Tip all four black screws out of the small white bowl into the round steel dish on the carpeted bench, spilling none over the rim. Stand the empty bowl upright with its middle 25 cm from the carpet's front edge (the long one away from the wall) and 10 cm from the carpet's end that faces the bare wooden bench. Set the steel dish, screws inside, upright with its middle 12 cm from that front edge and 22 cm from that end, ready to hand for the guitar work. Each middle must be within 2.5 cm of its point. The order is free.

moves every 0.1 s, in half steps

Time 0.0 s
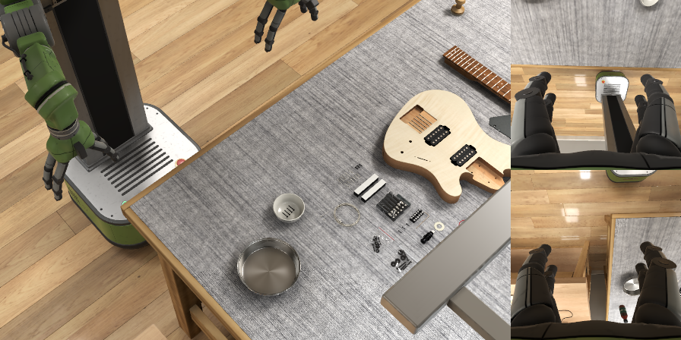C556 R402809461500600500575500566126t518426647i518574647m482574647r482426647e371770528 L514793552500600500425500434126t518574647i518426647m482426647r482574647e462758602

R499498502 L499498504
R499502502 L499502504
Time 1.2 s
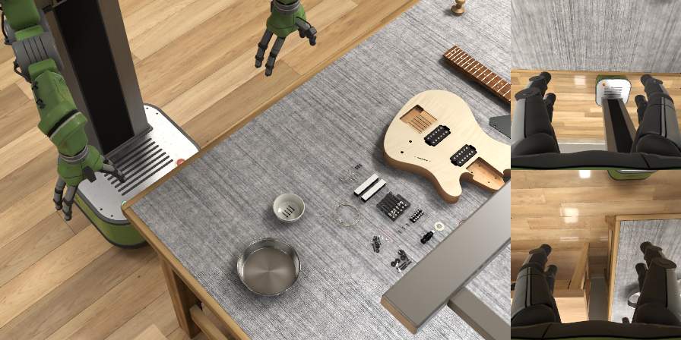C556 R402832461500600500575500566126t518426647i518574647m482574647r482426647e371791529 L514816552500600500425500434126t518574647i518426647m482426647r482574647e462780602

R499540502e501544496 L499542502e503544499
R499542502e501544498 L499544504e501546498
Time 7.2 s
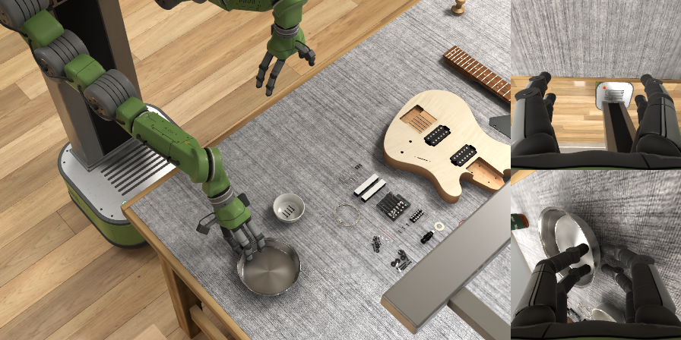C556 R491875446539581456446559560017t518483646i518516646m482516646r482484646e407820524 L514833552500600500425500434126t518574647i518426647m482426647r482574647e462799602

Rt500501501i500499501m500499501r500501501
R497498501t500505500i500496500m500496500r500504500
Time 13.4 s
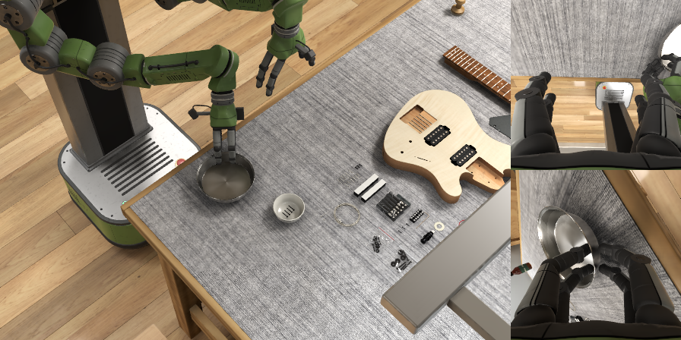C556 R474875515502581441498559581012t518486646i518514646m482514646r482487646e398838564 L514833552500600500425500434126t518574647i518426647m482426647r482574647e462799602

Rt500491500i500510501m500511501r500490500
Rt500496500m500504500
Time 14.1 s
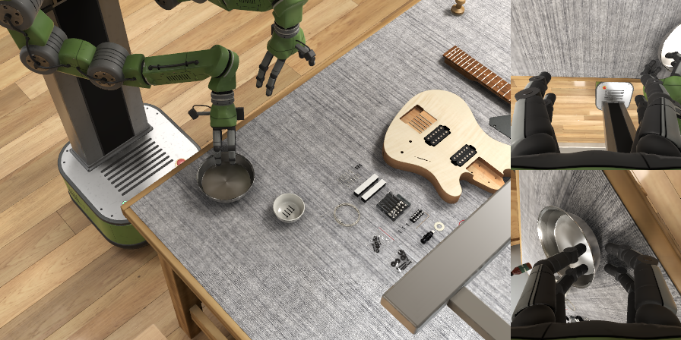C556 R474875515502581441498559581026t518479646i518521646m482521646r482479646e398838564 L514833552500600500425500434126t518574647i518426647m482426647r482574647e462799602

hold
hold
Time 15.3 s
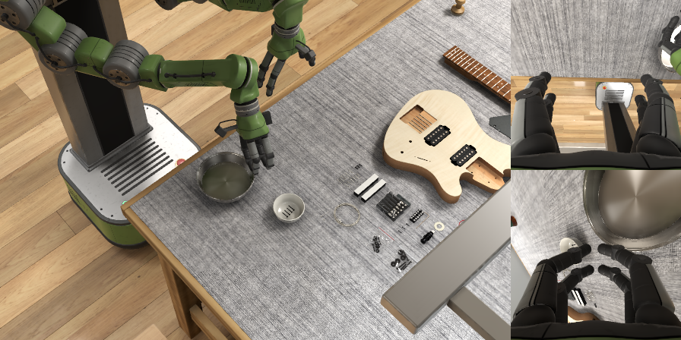C556 R499862498520585452465552578012t518485645i518513645m482513645r482487644e413824552 L514833552500600500425500434126t518574647i518426647m482426647r482574647e462799602

R557498440505472498500
R547498449505478498500m500504501
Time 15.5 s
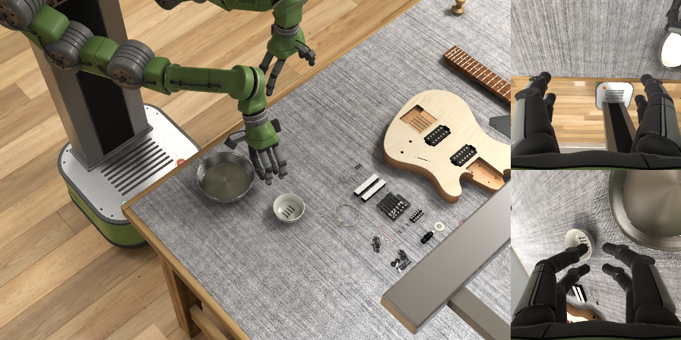C556 R505862491524587456457550575021t518481646i518518647m482518646r482482646e417819547 L514833552500600500425500434126t518574647i518426647m482426647r482574647e462799602

R526498471503486499500
hold
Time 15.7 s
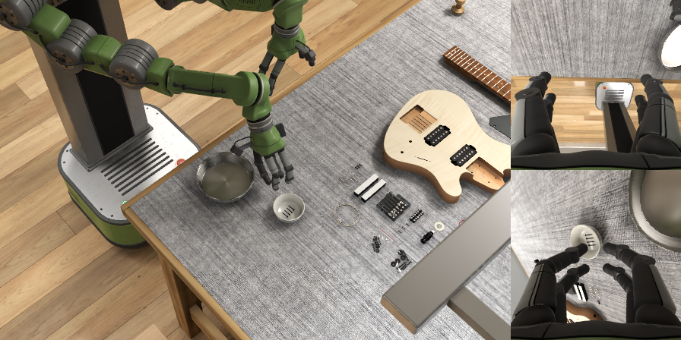C556 R508862489525587458454549574022t518481646i518519647m482519647r482481646e420815544 L514833552500600500425500434126t518574647i518426647m482426647r482574647e462799602

R496500500
R496498500499500497500
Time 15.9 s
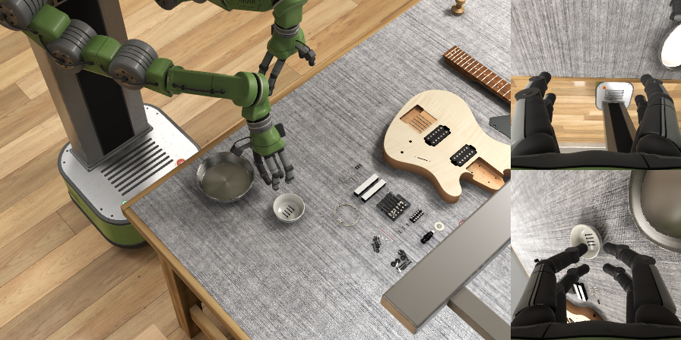C556 R508862489526587457454550574022t518481646i518519647m482519647r482481646e420815544 L514833552500600500425500434126t518574647i518426647m482426647r482574647e462799602

hold
R498502499
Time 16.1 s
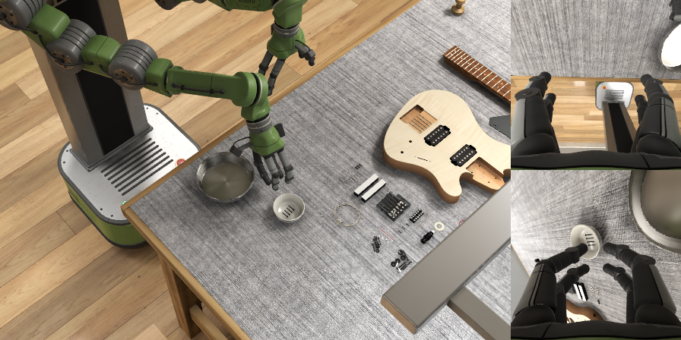C556 R508862489526586457455550574022t518481646i518519647m482519647r482481646e420816544 L514833552500600500425500434126t518574647i518426647m482426647r482574647e462799602

R501512492
R501524485
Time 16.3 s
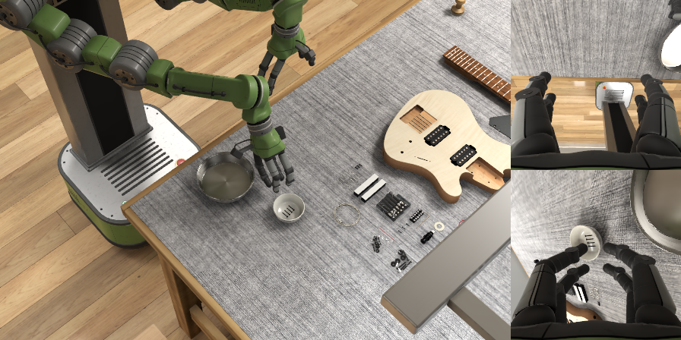C556 R508864488526587457455550574022t518481646i518519647m482519647r482481646e420815544 L514833552500600500425500434126t518574647i518426647m482426647r482574647e462799602

R502532484
R504536484501500498500
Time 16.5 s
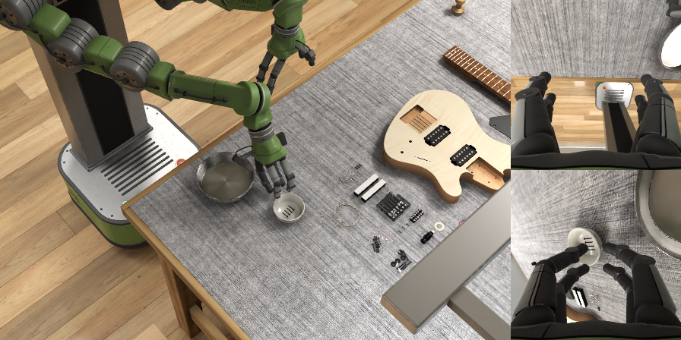C556 R509868486526587457455550574022t518481646i518519647m482519647r482481646e421815543 L514833552500600500425500434126t518574647i518426647m482426647r482574647e462799602

R504534484
R503528486
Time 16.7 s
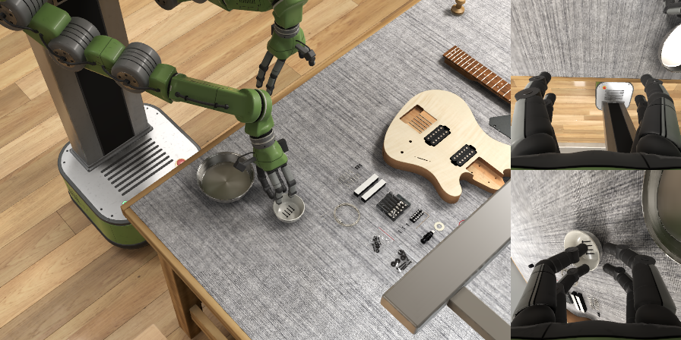C556 R510872484526587458455550574022t518481646i518519647m482519647r482481646e422815542 L514833552500600500425500434126t518574647i518426647m482426647r482574647e462799602

R502520490
R500514496
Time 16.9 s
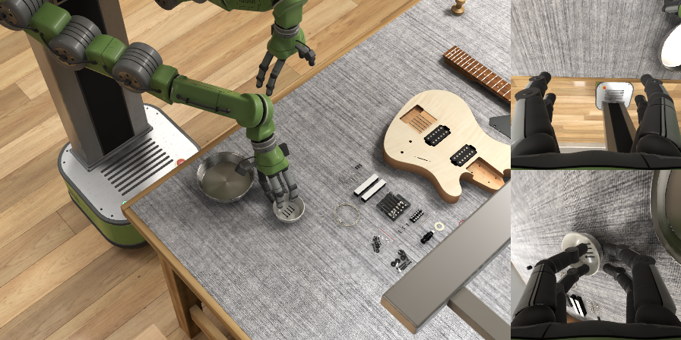C556 R511874483526587458455550574022t518481646i518519647m482519647r482481646e423814541 L514833552500600500425500434126t518574647i518426647m482426647r482574647e462799602

R496506499
R496500500
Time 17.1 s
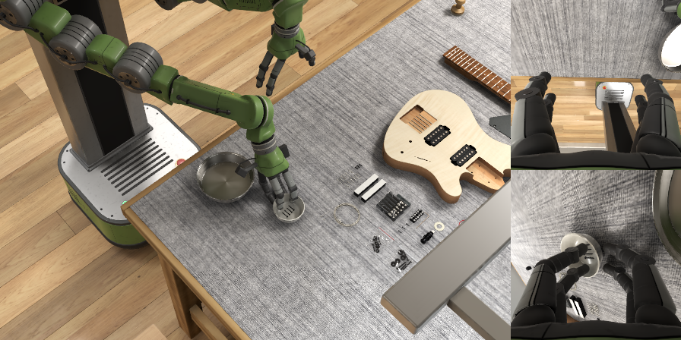C556 R511875483526587458455550574022t518481646i518519647m482519647r482481646e423814540 L514833552500600500425500434126t518574647i518426647m482426647r482574647e462799602

hold
Rt500502500i500497500m500497500r500502500
Rt500505500i500494500m500495500r500504500
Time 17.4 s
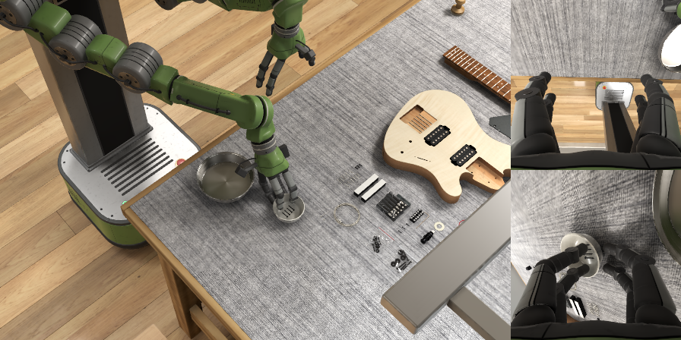C556 R511875483527587458455550574021t518481646i518519647m482519647r482481646e423814540 L514833552500600500425500434126t518574647i518426647m482426647r482574647e462799602

Rm500495500r500504500
Rt500504500i500494500m500495500r500504500
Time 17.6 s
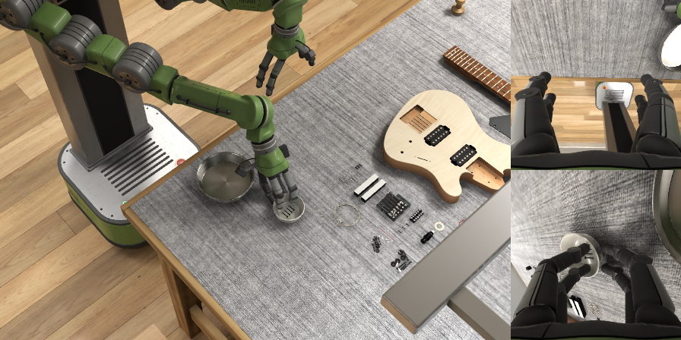C556 R511875483527587458455550574013t518485646i518515647m482515647r482484646e423814540 L514833552500600500425500434126t518574647i518426647m482426647r482574647e462799602

Rt500504500i500494500m500495500r500504500
Rt500504500i500494500m500495500r500504500
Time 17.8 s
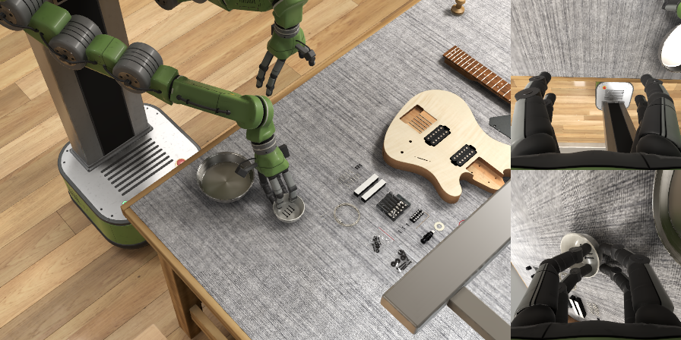C556 R511875483527587458455550574008t518487646i518512647m482513647r482486646e423814540 L514833552500600500425500434126t518574647i518426647m482426647r482574647e462799602

Rt500504500i500494500m500495500r500504500
Rt500505500i500498499m500495500r500504500
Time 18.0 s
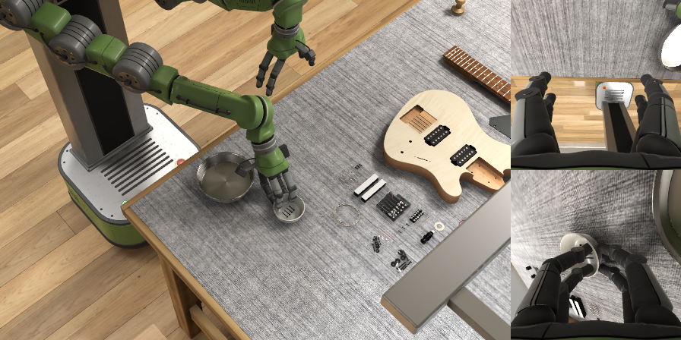C556 R511875483527587458455550574004t518489647i518509648m482510647r482488646e423814540 L514833552500600500425500434126t518574647i518426647m482426647r482574647e462799602

Rt500499500i500499499m500494500r500505500
Rt500504498i500491496m500494497r500505498
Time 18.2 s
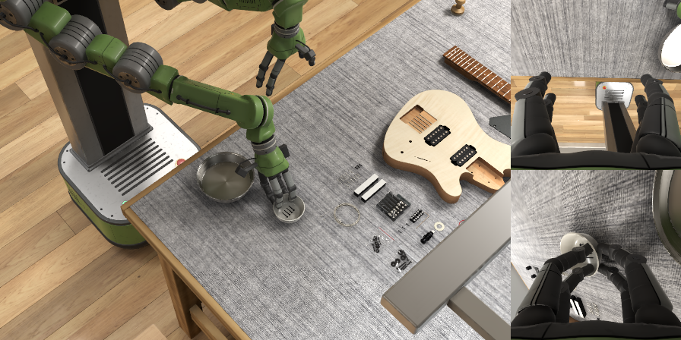C556 R511875483527587458455550574004t518490647i518510647m482509648r482489647e423814540 L514833552500600500425500434126t518574647i518426647m482426647r482574647e462799602

Rt500511494i500480490m500483491r500516492
Rt500519490i500472484m500475484r500526485
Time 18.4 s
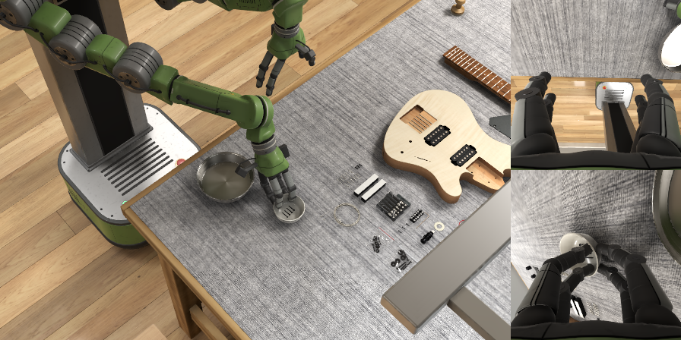C556 R511875483527587458455550574002t518490646i518507646m482507647r482490646e423814540 L514833552500600500425500434126t518574647i518426647m482426647r482574647e462799602

Rt500521489i500471483m500473483r500527484
Rm500474485
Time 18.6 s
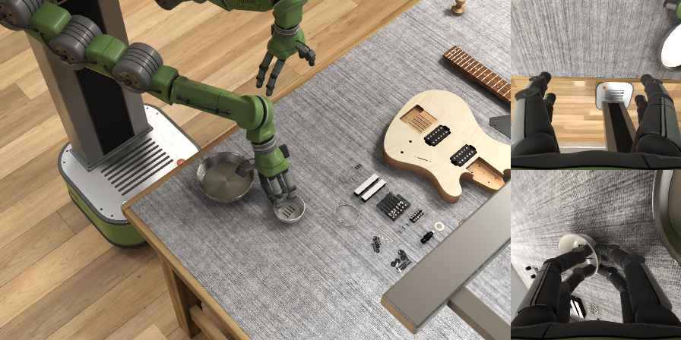C556 R511875483527587458455550574000t518491646i518506646m482506646r482491646e423814540 L514833552500600500425500434126t518574647i518426647m482426647r482574647e462799602

Ri500473485
Rt501519490
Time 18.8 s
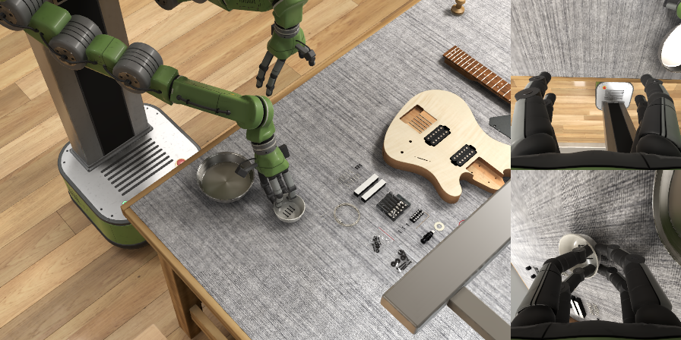C556 R511875483527587458455550574000t518491646i518506646m482506646r482491645e423814540 L514833552500600500425500434126t518574647i518426647m482426647r482574647e462799602

hold
hold
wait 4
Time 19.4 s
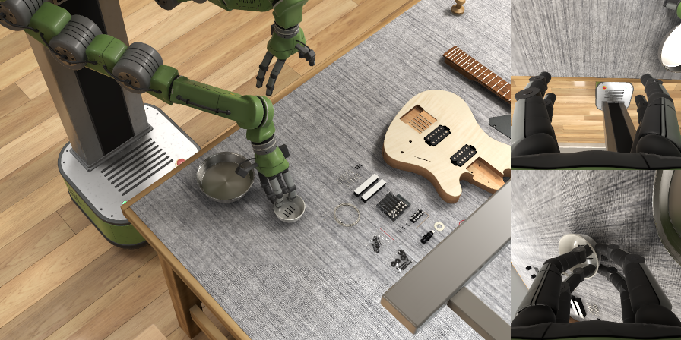C556 R511875483527587458455550574000t518491646i518506646m482506646r482491645e423814540 L514833552500600500425500434126t518574647i518426647m482426647r482574647e462799602

R495482502499500502500
R493466502498498506500
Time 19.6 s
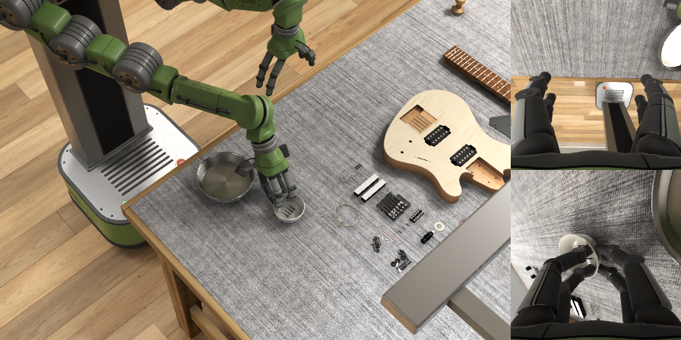C556 R511874483526587457454550574000t518491646i518506646m482506646r482491645e423813540 L514833552500600500425500434126t518574647i518426647m482426647r482574647e462799602

R489452502494492511500
R482448504491488518500
